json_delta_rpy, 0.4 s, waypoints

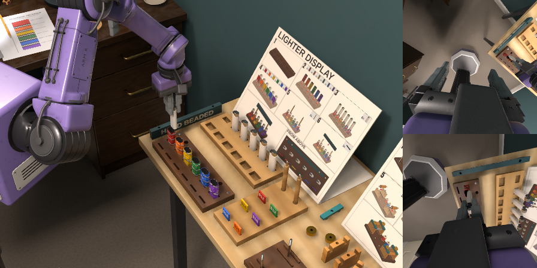R 487 -223 144, 0 0 -100, 90 -44 1, 12. L 491 17 324, 0 0 -100, 4 -100 0, 94. Base. Camera -503 -968 1225, 60 40 -69, 55 -84 0

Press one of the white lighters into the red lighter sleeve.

{"right": {"position": {"x": -7.4, "y": 4.2, "z": -5.7}, "rotation": {"roll": 0.1, "pitch": 0.2, "yaw": 0.0}, "grip": 0.00}, "left": {"position": {"x": 0.7, "y": -0.5, "z": -0.3}}, "base": {"forward": -0.1, "left": 0.0, "turn_left": 0.0}}
